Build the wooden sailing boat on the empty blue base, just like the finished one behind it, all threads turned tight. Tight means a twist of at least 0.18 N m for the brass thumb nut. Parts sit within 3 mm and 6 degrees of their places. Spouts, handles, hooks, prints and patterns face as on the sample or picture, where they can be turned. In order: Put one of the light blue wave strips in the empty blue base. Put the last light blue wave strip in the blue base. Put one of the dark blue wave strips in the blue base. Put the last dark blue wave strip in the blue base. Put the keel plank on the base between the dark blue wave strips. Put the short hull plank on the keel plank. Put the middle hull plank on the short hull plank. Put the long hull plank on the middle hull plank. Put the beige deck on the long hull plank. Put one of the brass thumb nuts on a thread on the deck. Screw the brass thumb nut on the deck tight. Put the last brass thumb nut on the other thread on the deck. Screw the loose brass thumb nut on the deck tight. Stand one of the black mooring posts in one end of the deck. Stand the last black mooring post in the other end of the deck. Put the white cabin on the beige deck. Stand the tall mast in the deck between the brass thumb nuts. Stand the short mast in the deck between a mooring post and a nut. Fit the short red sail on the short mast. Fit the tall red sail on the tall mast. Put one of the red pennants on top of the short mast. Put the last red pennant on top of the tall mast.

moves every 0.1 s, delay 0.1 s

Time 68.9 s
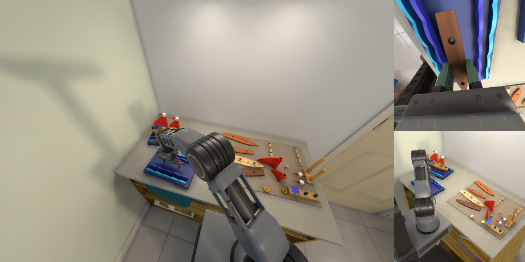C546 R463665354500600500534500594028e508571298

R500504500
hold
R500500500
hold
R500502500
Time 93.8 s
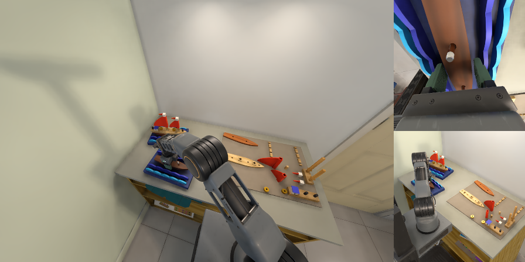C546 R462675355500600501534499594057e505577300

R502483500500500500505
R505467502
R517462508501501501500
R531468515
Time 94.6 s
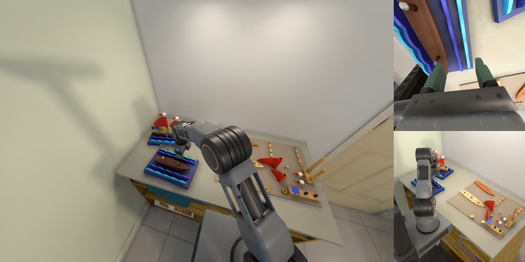C546 R482659364499600503537498593062e517566299

R551505523502503500500
R551505523502502499500
R551504523502502499500
R551505523502503499500
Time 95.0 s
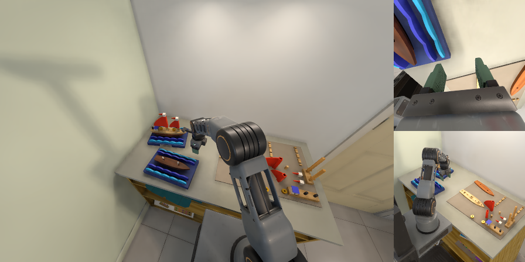C546 R505661374500600505540496591062e527565304

R551505523
R550505523501502499500
R550504523502502499500
R551504522502502499500
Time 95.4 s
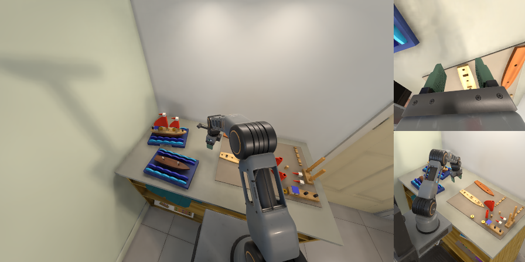C546 R527663384501600507544494590062e537568309

R551504522
R551505523501501499500
R551505523502501498500
R551505523
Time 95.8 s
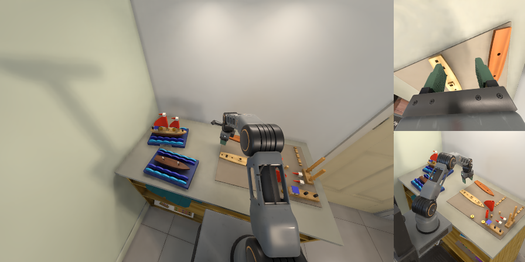C546 R552665395502600509545491589062e550577316

R550505523501500498500
R550505523501499498500
R549508522502499498500
R546512520
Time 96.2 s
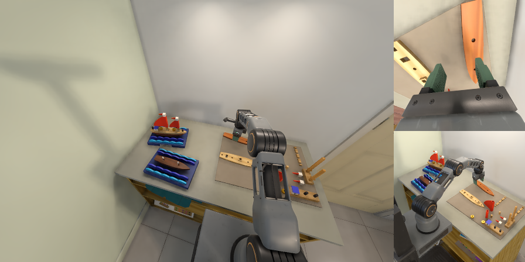C546 R574668405505599511544488589062e560590321

R531521514501500499500
R515526507
R504518503
hold
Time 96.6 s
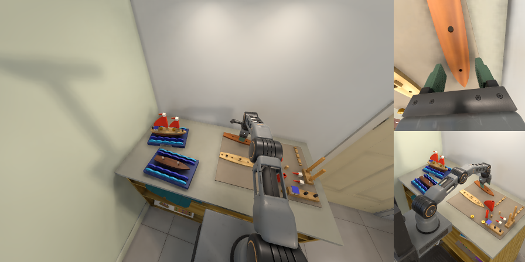C546 R583677409505599511544488589062e564604324

hold
hold
hold
R500500500
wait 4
R500508500
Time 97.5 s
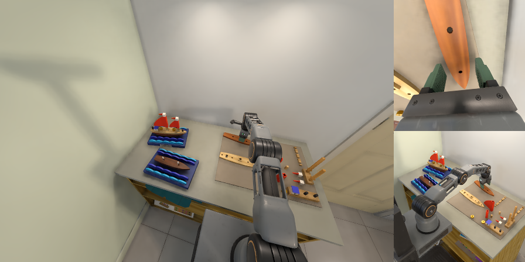C546 R583677409505599511544487589062e564603324

R500515500
R500518500
R500515500
R500510499
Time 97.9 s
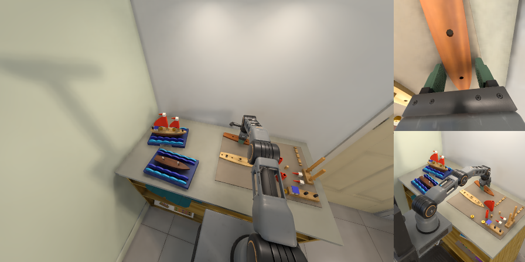C546 R583683409505599511544487589062e564607324

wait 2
R500499500500500500460
R500500500500500500460
R500500500500500500460
hold
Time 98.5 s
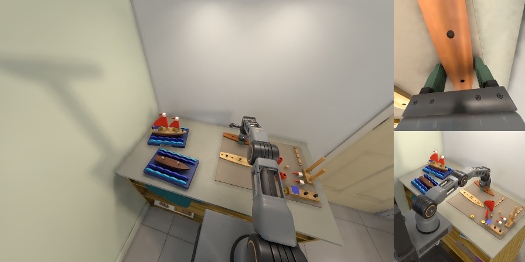C546 R583684409505599511544487589062e564609324

R500500500500500500460
R500500500500500500490
R500500500500500500490
R500500500500500500490
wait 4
R497485499
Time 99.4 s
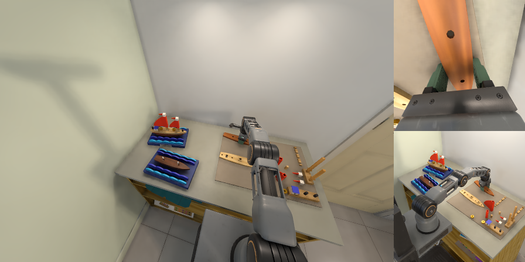C546 R583684409506599512544487589053e564609324

R490471496
R475470488
R461479481499501500500
R454485478
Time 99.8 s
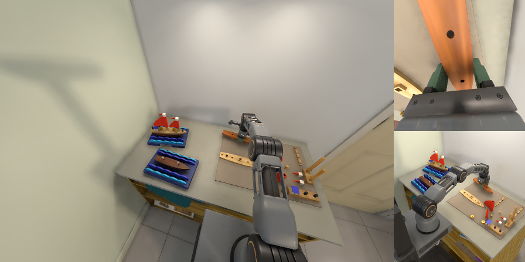C546 R575675406506599512544487589053e559591322

R453488477
R453490477
R452490477
R452490477
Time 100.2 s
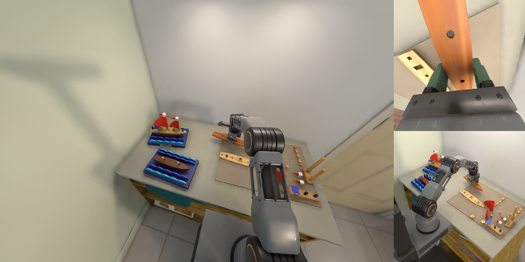C546 R555670396506599511545487588053e549577316

R452490477
R453490478
R453490478499499501500
R452490477500498501500
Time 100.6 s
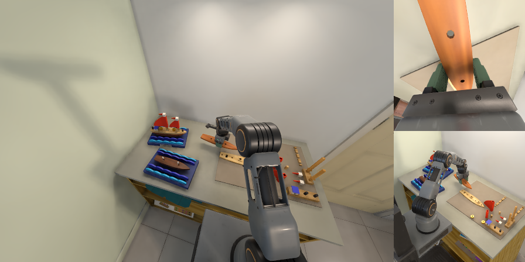C546 R534665386506599511545487588053e539569310

R452491477500498500500
R453490478500498500500
R453490478500497500500
R453490478
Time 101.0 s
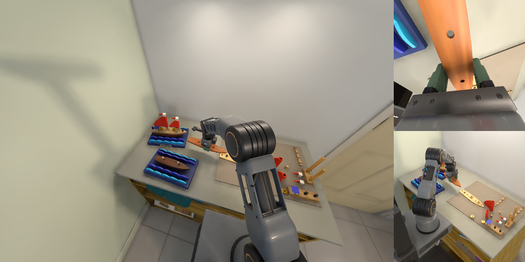C546 R513661376506599512542487590053e530563303

R452490478500498501500
R453491478499497501500
R453491478500497500500
R452490478500497500500
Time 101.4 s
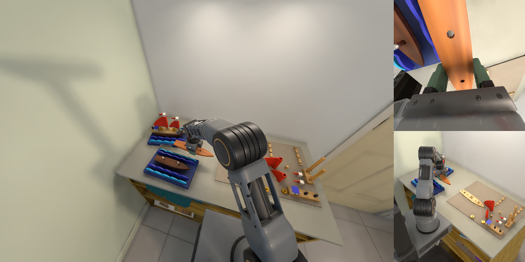C546 R492657366505599511539488591053e521561297

R452490478500497500500
R454494478
R457499479500498501500
R470511486
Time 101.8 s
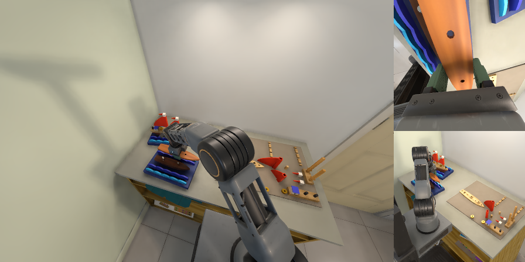C546 R471654357505599512536487593053e513562292

R485521493
R495518498
hold
hold
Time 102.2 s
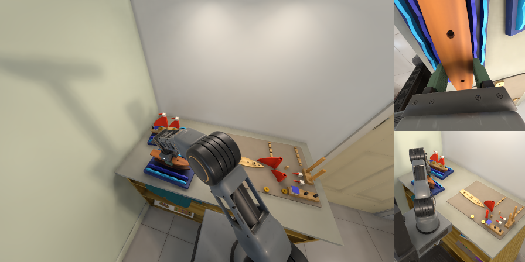C546 R465661354504599512535487593053e509566293

hold
hold
hold
hold
R500503500501500499500
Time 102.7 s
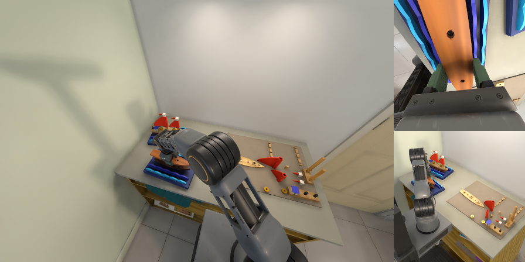C546 R465661354504599512535487593053e509565293

R500506500502500499500
R500508500
R501509499
R501509499
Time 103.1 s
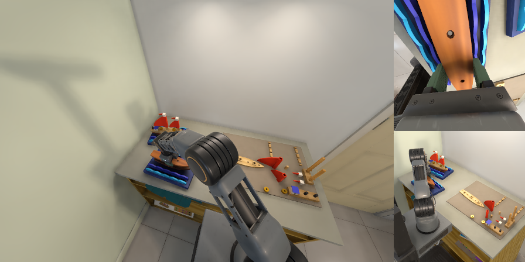C546 R465664354505599514534485593053e508567294

R500507500
R500504500
hold
hold
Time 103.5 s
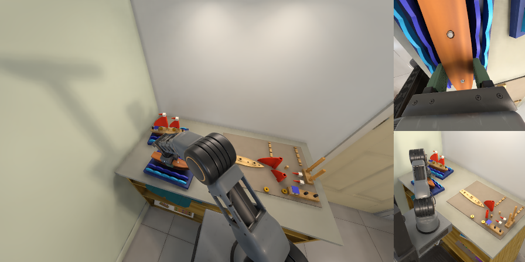C546 R465666354505599514534485593053e508568295

hold
R500505500
R500511500
R500512500
R500508500
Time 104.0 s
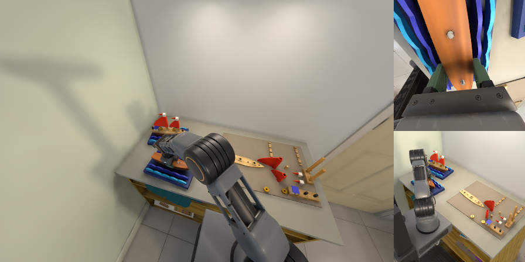C546 R465669354505599514534486593053e507570296

hold
hold
R500502500500500500511
hold
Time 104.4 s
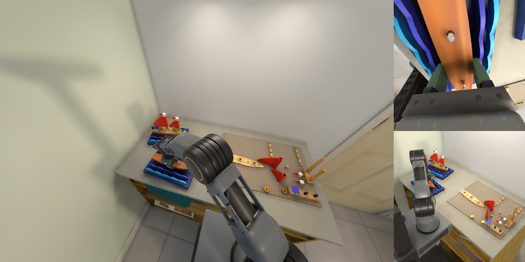C546 R465670354505599514534486593053e507570296

hold
hold
hold
hold
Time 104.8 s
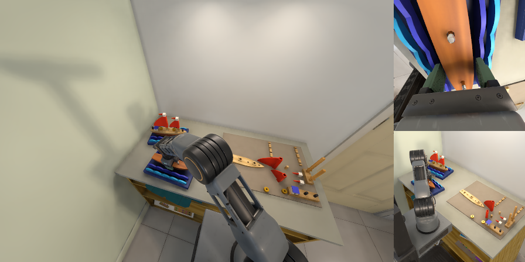C546 R465671354505599514534486593064e507570296

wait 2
R502483500500500500511
R506468501
R521464503499499500500
R536470505498498499500
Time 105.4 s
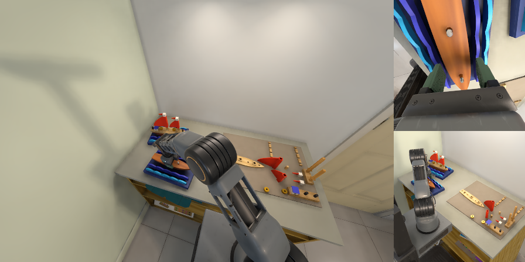C546 R467662354505599514534486593071e511564293

R546484506498498499500
R551498505498499499500
R554506506497499500500
R555508506497499500500
